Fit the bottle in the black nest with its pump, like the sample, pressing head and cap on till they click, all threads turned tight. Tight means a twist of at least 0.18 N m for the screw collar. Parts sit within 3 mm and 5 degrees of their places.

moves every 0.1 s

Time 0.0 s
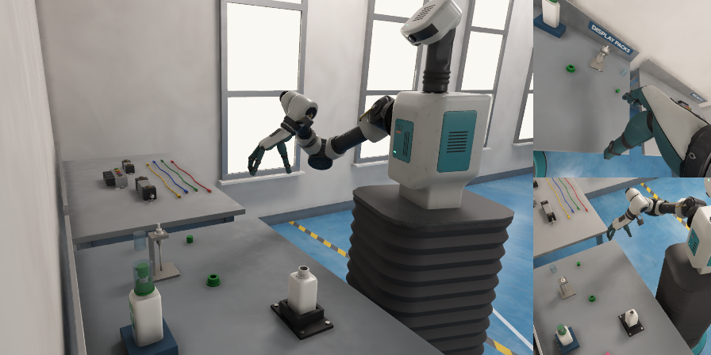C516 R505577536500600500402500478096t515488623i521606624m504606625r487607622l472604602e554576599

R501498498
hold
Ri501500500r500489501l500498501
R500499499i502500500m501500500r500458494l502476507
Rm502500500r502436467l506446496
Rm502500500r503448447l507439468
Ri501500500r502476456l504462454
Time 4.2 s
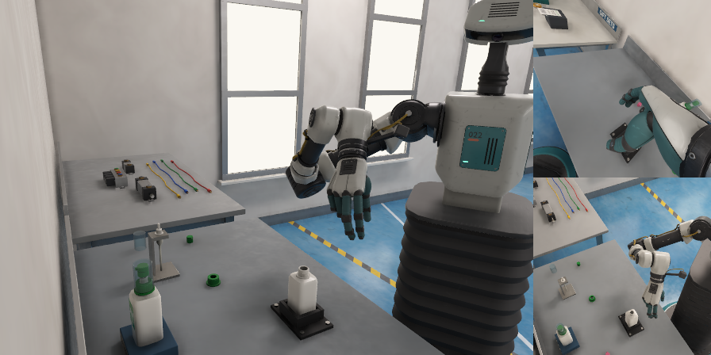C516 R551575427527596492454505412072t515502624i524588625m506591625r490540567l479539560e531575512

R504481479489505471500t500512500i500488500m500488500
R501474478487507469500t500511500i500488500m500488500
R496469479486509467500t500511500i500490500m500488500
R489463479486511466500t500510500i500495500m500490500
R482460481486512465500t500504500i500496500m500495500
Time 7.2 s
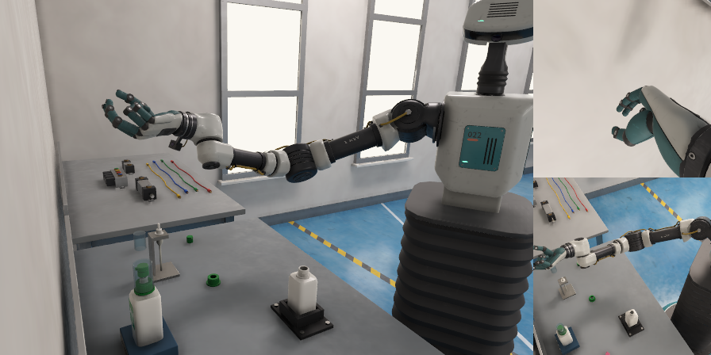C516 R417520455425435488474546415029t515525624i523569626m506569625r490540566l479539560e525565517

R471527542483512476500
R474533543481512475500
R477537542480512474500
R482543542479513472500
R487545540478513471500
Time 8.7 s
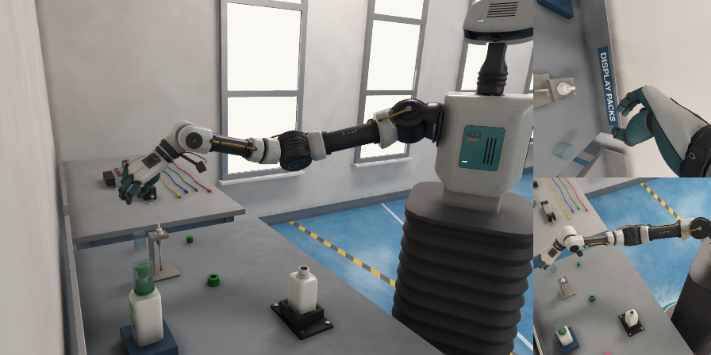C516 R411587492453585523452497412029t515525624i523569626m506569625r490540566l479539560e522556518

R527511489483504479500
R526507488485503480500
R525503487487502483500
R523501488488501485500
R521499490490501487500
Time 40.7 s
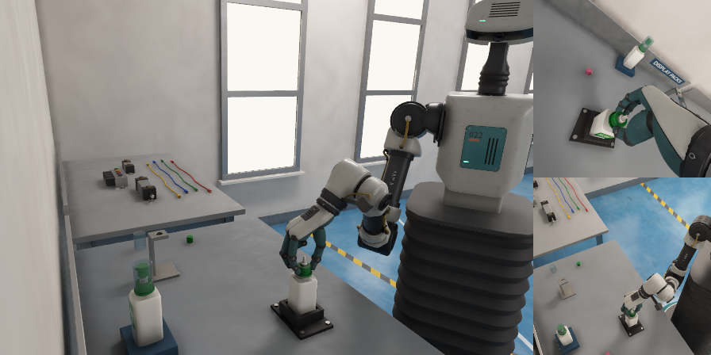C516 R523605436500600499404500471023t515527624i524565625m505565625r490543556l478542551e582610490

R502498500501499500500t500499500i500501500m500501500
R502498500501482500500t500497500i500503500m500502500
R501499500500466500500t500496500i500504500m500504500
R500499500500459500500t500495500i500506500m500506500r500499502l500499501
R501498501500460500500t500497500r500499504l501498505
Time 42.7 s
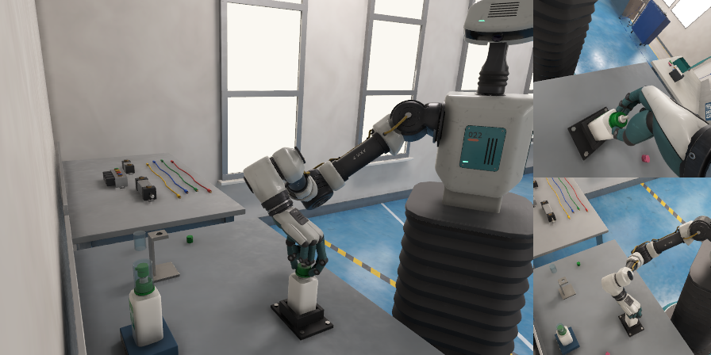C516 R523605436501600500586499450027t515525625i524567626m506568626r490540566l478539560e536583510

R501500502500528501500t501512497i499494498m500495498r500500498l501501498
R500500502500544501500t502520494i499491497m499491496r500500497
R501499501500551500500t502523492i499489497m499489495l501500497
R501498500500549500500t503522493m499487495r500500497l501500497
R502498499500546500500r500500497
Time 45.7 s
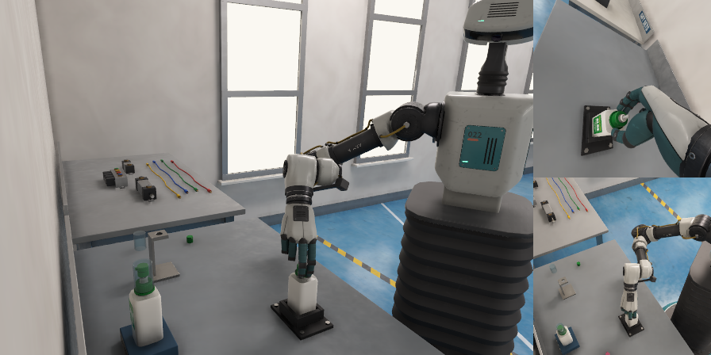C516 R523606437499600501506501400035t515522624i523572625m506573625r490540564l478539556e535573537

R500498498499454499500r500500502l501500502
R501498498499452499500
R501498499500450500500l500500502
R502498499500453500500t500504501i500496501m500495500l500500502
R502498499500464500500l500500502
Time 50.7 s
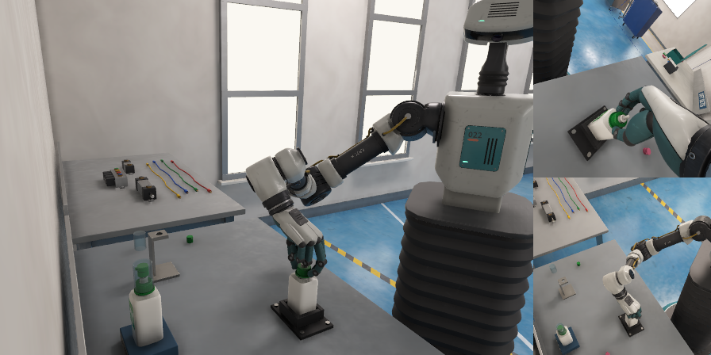C516 R523606436500600499583499444028t515525624i524567625m507569625r490540566l479539559e536583513

R501499500501510500500t500502500i500499500m499500500
R501500502501530500500t501509498i499496499m500497499r500500498l500500499
R501500502500544501500t502515496i499493498m500495498r500500497l500500497
R501499501500549501500t502518494i499492497m500492497l501500497
R502498500499547500500t502519494i499491497m499490496r500500497
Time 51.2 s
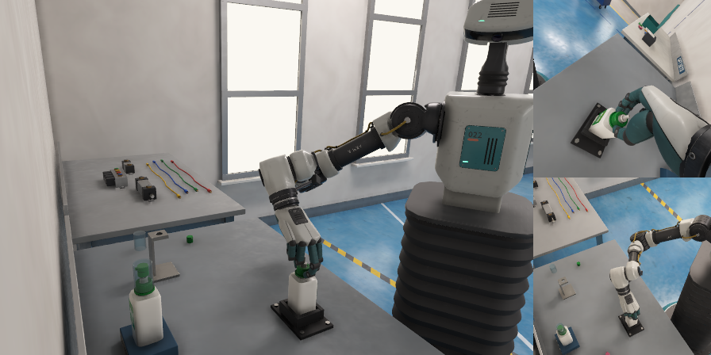C516 R523606436500600501545501411024t514528624i524566625m507569625r490540564l479539557e534575530

R502499499499546500500t503519494i498490497m499488496r500500497l501501498
R502498498500544501500l500500498
R501498498500542501500r500500497l500500498
R501498499500540500500r500500497l500500498
R501498499500539500500
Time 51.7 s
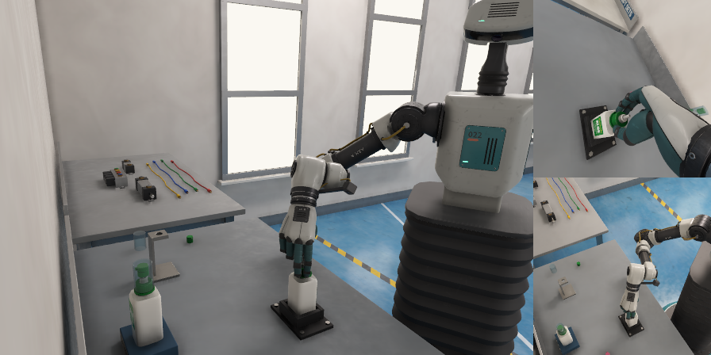C516 R523606436500600500478500402024t514528624i524566625m506569625r490540560l479539554e542584534

R501498499500538501500t504519494r500501497l500501498
R501499499501537501500
R501499499501537500500
R502499499501540500500
R502499500502542500500r499501499l500501499
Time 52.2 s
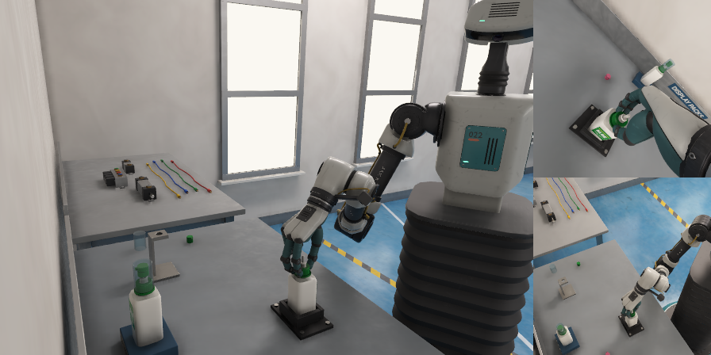C516 R523606436500600498423499437024t514528624i524566625m506569625r490541557l479540552e572609505

R503499499502537500500
R502499499502528500500
R502499501501517500500t507519494m499487495r500502499
hold
Rt510519494
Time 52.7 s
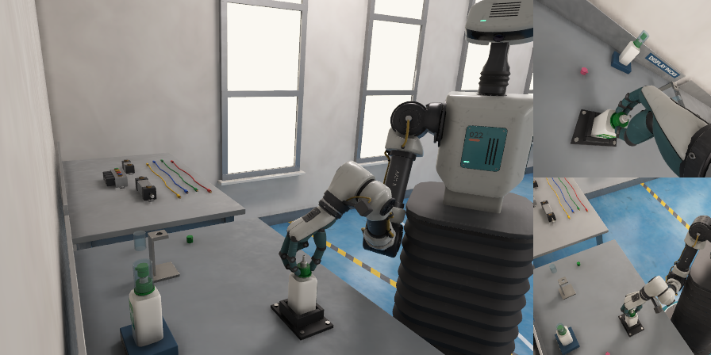C516 R523606436499600499402499481024t510528623i524565625m506570626r490543556l478541551e584610488

hold
R501498500
Rt506513497i499494498m500492497
R501498500500497500500t501503500i500498500m500498500
R501498500500489500500t500498500i500502500m500502500
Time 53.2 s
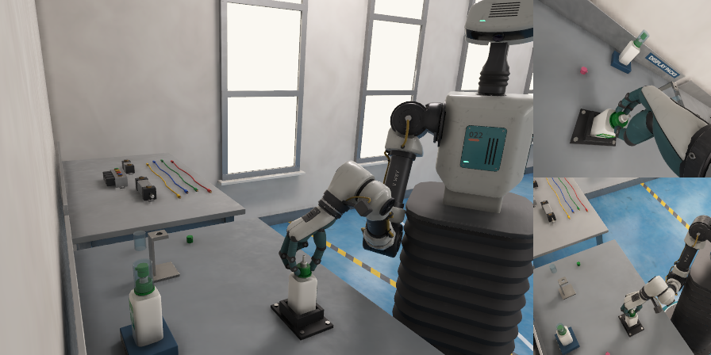C516 R523606436500600500402500479024t511528624i525565625m505569625r490543556l478541551e584610489

R501498500500474500500t500497500i500504500m500504500
R500498500500462500500t500501500i499500500m500501500
R501498501500464500500t500500499i499500500
R502498500500473500500t504504501i499496500m501495500r500497510l501498508
R503498499500485499500t504499501i499500500m501495500l501498509
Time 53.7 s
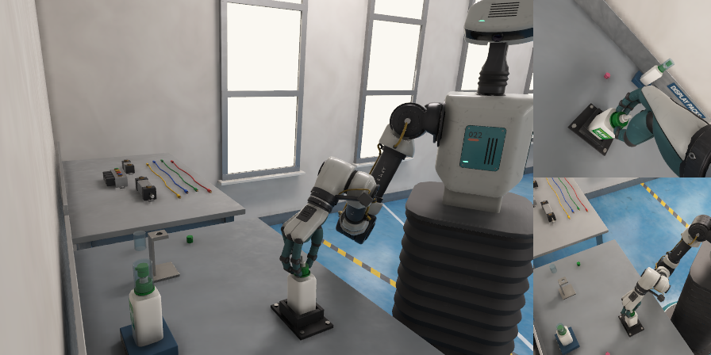C516 R523606436499600500424500434027t512526624i524568625m506570626r490542557l478541552e568608508

Rt503498501m501495500
Rt501507498i500497499m500497498
Rt501525492i499489497m499491496r500500499l500500498
Rt503532489i498485496m499486494r500500497
R501499500500501500500t503529490m499484494
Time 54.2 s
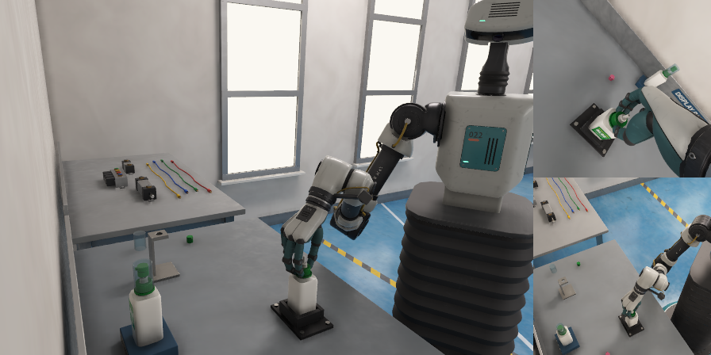C516 R523606436500600500428500431024t514528624i524566625m506568626r490540564l479539558e565607510

R501499500500506500500i498485495m500483493r500500497l501501497
R502499499500512500500t504527490i498484495r500500497
R502498499500516500500
R502498499500517500500r500500497l500500498
R502498500500516500500t506532487i498484494m499481491l500500498
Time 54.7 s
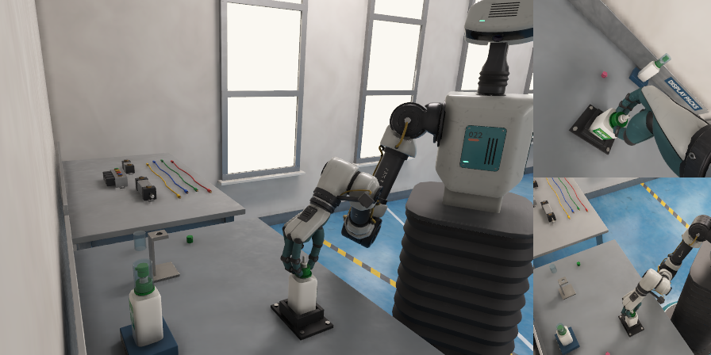C516 R523606436500600500417500444024t513528624i523565625m506568626r490540561l479540555e574610501

R501498500501515500500t508536485i498482494m499479491r500501497l500500498
R501499501501515500500t509539482i498481493m499477489l500501498
R501498501501514500500t510539482
R501498501501513500500t511537483i497484494m498478490r500501499
R501498500500512500500t512534485i497486494m497479490l500501499
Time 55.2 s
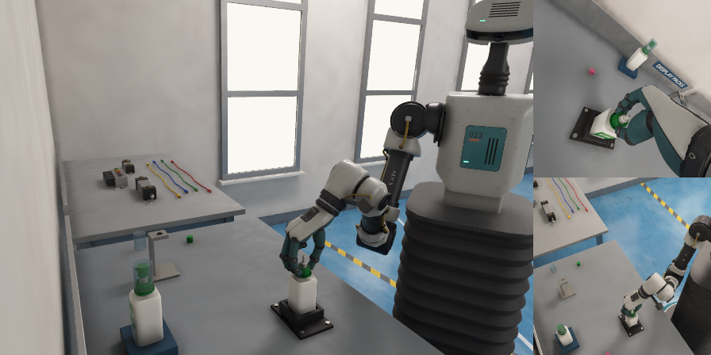C516 R523606436500600500406500466022t509529624i525563625m509569626r490541557l478541552e581610492

R502498501500511500500t513530488i497488495m496483492r499501499
R502498501500509500500t515527490i498489496m496484493r499501499
R501498502501506500500t515525491i498490497m497481492
Rt515527490i497489497r500501499
Rt515528489i497488496m499480491
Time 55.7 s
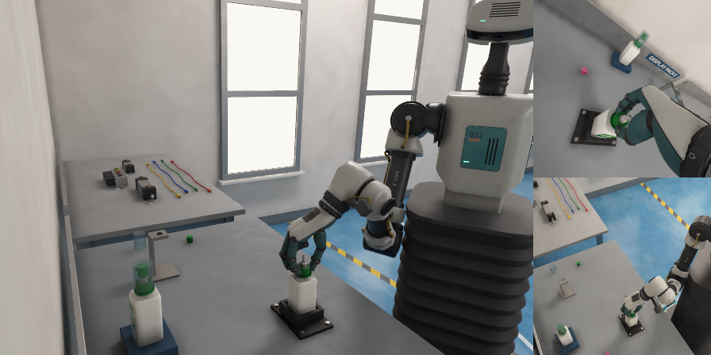C516 R523606436500600500402500480022t511529624i524564625m507570626r490543556l478542551e584610488

R501498501
hold
Rt508516496i498493498m499488496
Rt500502500i500499500m500499500
Rt500498500i500502500m500502500
Rt500497500i500504500m500505500
R501498501500501500500t502492500i500508500m500508500r500499502l500499501
R501498500t503492500i499508500m499503499r500499504l500498503
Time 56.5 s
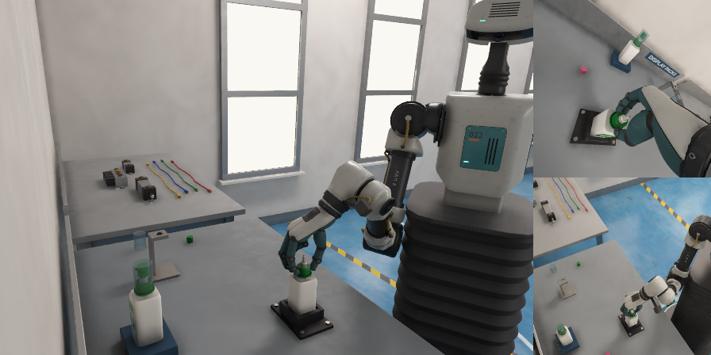C516 R523606436500600500402500481031t511524624i525568625m507574626r490542556l478542551e584610488

Rt503495500m499499499r500497504l501498506
Rt502499500i499501500r500499506l500499504
R501498500500499500500t502501500r500499503l500500502
R501496500500496500500r500500502l500500502
R501493500500492500500r500500502
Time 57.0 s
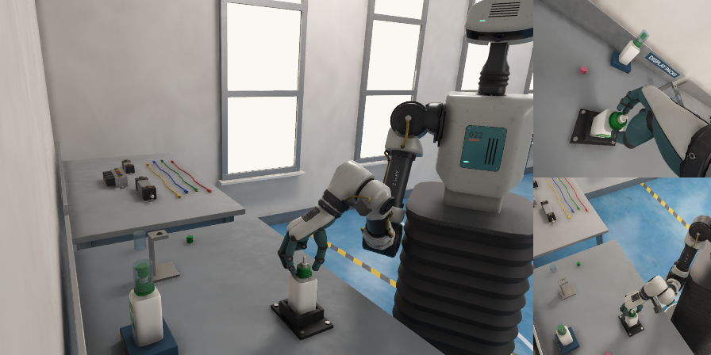C516 R523605436500600500402500479038t515520624i524573625m506573625r490540562l478540556e583610488

R502490500500487500500
R501487500500483500500r500500502l501500501
R501485500500481500500r500500502l501500501
R501484500499480500500r500500502
R502482500499480500500l500499501
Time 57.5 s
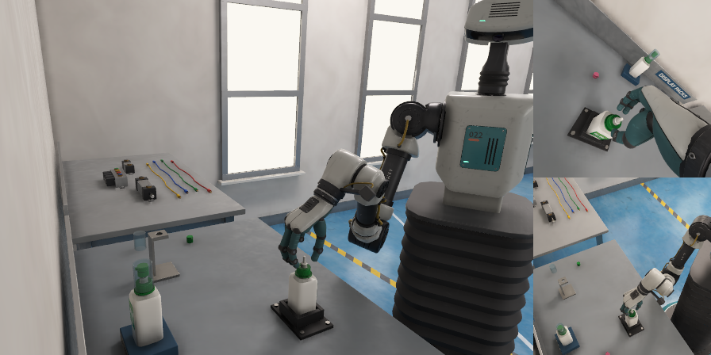C516 R523600436500600500412500452038t515520624i524572625m506573625r490540565l479540559e574608494

R501481501499483501500
R501482501500488501500
R499484502500492500500
R497484504
R493486508499500500500
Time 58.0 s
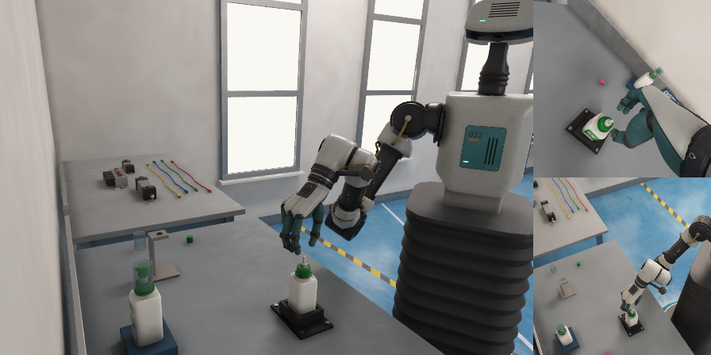C516 R522592437499600500423499436038t515520624i524572625m506573625r490540566l478539559e559603503

R489488511499504501500
R483491514500509501500
R478494517500514501500
R473498518499518501500
R470502517499519501500
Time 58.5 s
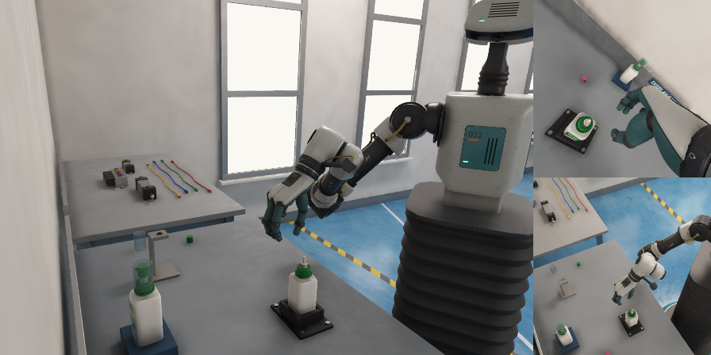C516 R511589444498600499413498451038t515520624i524572625m506573625r490540566l478539559e544591519

R468506514499520501500
R470511511500519501500
R475513507500517501500
R485512503500512501500
R493508501500507501500
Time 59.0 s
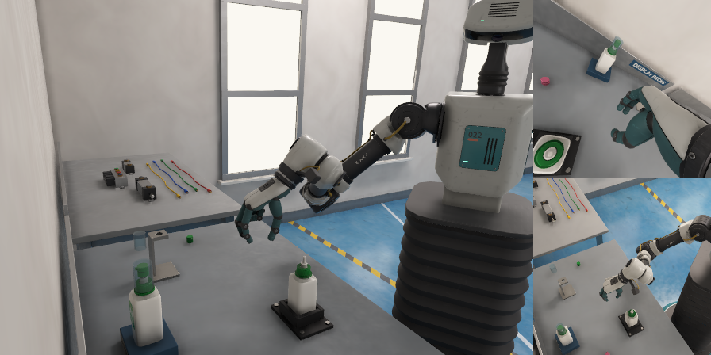C516 R497594449497600499402497479038t515520624i524572625m506573625r490540566l478539559e543590520

R499503500
hold
hold
B499499500
B497496500
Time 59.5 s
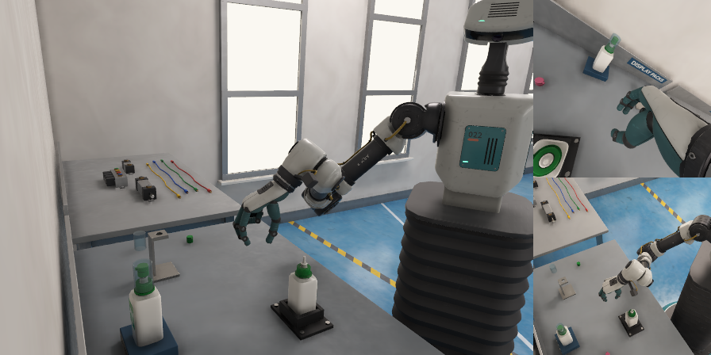C516 R497595450496600499402496481038t515520624i524572625m506573625r490540566l478539559e544591519

B494492500
B491488500
B487484500
B484480500
B481477500
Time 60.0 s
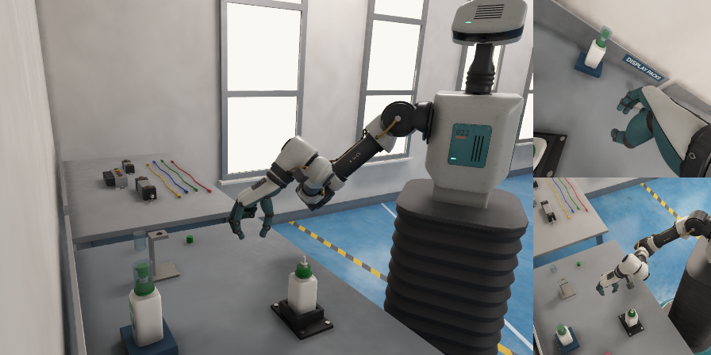C516 R492595459496600499402496481038t515520624i524572625m506573625r490540566l478539559e540591528

B479474500
B477471500
B476469500
B474468500
B473466500
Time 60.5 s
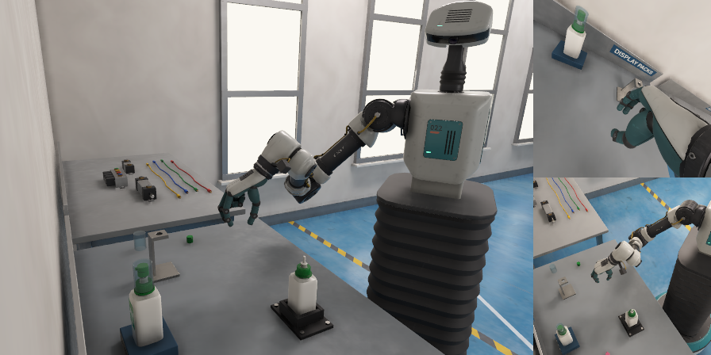C516 R483596479496600499402496481038t515520624i524572625m506573625r490540566l478539559e532591547

B472465500
B472465500
B473467500
B474468500
B475469500
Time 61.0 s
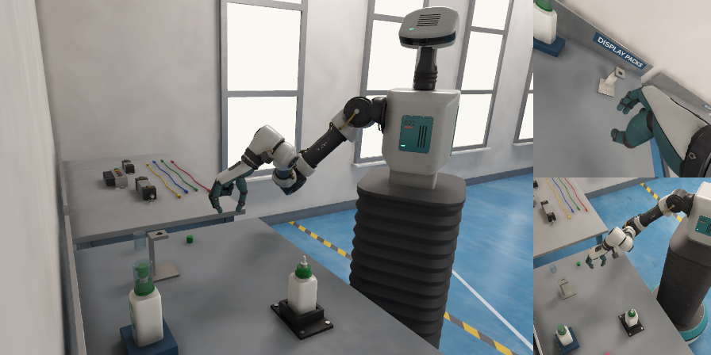C516 R474595501496600499402496481038t515520624i524572625m506573625r490540566l478539559e523592568

B477470500
B479473500
B481476500
B484480501
B487484501
